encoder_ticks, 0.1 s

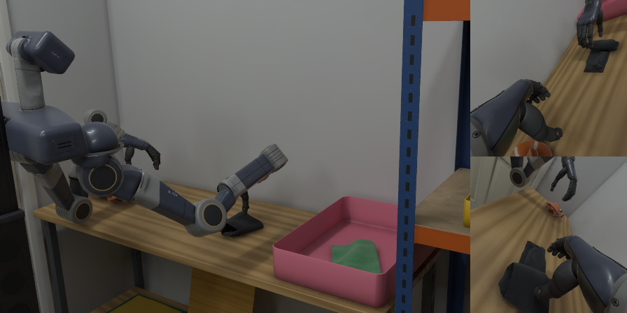R joints 22 60 -31 50 78 -102 -81, 569 -143 879, -2 22 -98, -9 97 22, 79, tips 15 0 124, 21 94 125, 4 94 126, -12 94 121, -27 95 107. L joints 19 36 -10 120 31 -111 -11, 466 187 963, 12 -6 -99, -90 41 -14, 70, tips 15 -4 124, 21 -89 125, 4 -89 125, -13 -90 122, -28 -91 108. Torso joints 509. Base. Camera -558 -1392 1522, 65 71 -28, 73 -69 -5
2302,2732,1697,2618,2939,890,1125,79,15,0,124,21,94,125,4,94,126,-12,94,121,-27,95,107,2264,2455,1939,3409,2402,784,1924,70,15,-4,124,21,-89,125,4,-89,125,-13,-90,122,-28,-91,108,509,0,0,2048

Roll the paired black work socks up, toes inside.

2340,2734,1738,2574,2968,879,1090,79,14,-1,125,21,94,125,4,94,125,-12,95,121,-28,95,107,2264,2455,1939,3408,2402,785,1924,70,15,-4,124,21,-90,125,4,-90,125,-12,-90,122,-28,-91,108,509,0,0,2048
